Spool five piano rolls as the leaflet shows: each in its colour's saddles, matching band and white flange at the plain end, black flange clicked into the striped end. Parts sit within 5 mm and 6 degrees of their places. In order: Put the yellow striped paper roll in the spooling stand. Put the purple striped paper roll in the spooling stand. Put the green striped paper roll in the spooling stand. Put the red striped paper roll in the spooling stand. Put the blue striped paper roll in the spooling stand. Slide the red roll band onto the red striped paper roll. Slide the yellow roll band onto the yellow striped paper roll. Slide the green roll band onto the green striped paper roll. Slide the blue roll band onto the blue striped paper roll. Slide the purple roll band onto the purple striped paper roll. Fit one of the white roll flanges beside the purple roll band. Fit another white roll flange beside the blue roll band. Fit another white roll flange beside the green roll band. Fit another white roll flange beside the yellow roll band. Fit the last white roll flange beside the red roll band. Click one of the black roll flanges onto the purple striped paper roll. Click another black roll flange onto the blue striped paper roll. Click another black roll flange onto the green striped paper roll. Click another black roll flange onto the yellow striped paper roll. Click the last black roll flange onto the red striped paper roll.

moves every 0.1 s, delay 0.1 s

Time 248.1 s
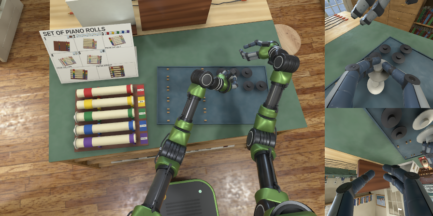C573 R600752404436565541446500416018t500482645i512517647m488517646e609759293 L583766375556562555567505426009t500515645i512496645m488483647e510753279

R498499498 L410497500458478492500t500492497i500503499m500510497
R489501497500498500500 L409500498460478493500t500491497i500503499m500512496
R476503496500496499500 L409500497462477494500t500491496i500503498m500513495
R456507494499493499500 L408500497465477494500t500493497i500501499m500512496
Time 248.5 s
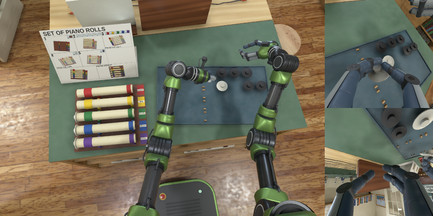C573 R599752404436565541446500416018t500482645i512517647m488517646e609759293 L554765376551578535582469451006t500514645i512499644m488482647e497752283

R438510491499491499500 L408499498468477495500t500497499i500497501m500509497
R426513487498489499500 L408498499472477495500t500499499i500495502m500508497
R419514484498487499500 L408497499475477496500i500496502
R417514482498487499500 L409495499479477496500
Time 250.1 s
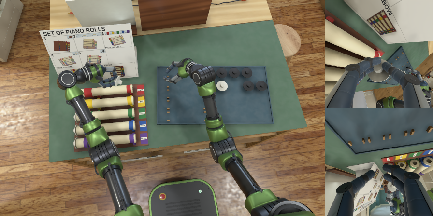C573 R504768376431572504494500400018t500482645i512517647m488517646e569768284 L439763368551584516559451564008t500515645i512497645m488482647e441749276

R429510454502488498500 L417504465496483497500
R438517457501489499500 L419506461496483497500
R450525464501491499500 L421507458497483497500
R467533476 L423508455497483497500
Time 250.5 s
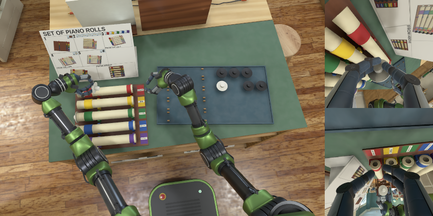C573 R481772362433574497507502400018t500482645i512517647m488517646e559768278 L411764358551583522544453576008t500515645i512496645m488482647e429748268

R480537486 L426509453497484497500
R488530493 L434510454498486497500
R490520496 L445510458498488498500
R490510498 L465512471499491499500
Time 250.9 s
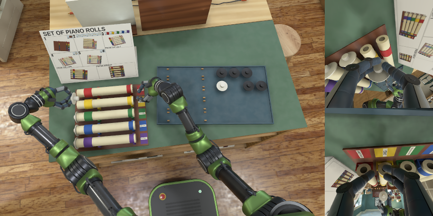C573 R472783356434575494512502401018t500482645i512517647m488517646e556771274 L387767344550582529528454584008t500515645i512496645m488482647e419747258

R490504498 L483513484
R493500499 L496511494
hold
hold
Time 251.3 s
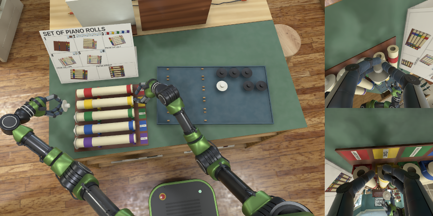C573 R469786356434575494512502401018t500482645i512517647m488517646e555770274 L378772338549581532520454587008t500515645i512496645m488482647e416748254

Rm500499500
L501498498
hold
hold
hold
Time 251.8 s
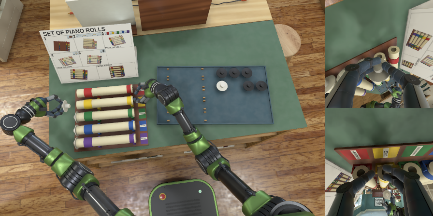C573 R468786356434575494512502401017t500482645i512517647m488516646e555770274 L378772337548582532520454587008t500515645i512496645m488482647e416749253

hold
hold
Rm500501500
R502499499 L503498500
R503499499 L504498500
Rm500500501
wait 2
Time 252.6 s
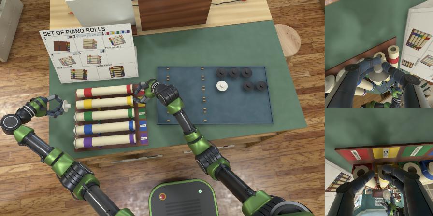C573 R469786356434574494512502401018t500482645i512517647m488517647e555770274 L379772338548582532520454587008t500515645i512497645m488482647e417749253

Rm500500499
Rm500500499
hold
L502505501500500502500
L502513505499500506500
L503522509499500511500
L503529513498500514500
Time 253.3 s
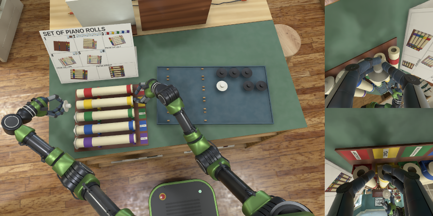C573 R469786356434575494512502401018t500482645i512517647m488517646e555770274 L379774338547583531521455587008t500515645i512496645m488482647e417749254

L503529512499500514500
L504524510499500512500
L506517507
L507511503500499505500
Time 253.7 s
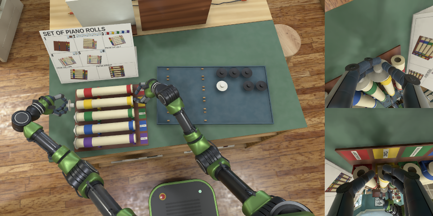C573 R469786356434575494512502401018t500482645i512517647m488517646e555770273 L379784343534589530528460587008t500515645i512496645m488482647e422754255

L507505501
hold
hold
hold
